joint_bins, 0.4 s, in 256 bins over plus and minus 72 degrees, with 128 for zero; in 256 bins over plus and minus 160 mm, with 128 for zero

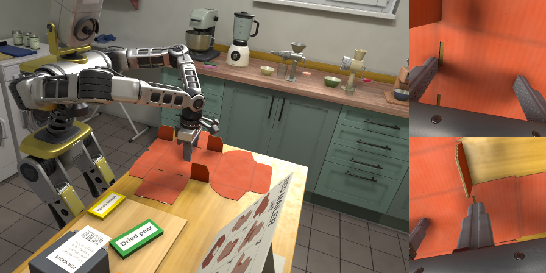R joints 110 15 -118 73 -65 75 -131, 522 -81 90, 0 0 -100, 1 -100 0, 0. L joints 101 23 -115 87 -78 70 -121, 479 96 15, 0 0 -100, -3 -100 0, 100. Torso joints 379. Base. Camera 773 -940 648, -20 86 -47, 96 28 10

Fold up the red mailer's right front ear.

139 156 117 179 116 114 147 0 128 128 128 128 128 128 128 232 129 128 128 128
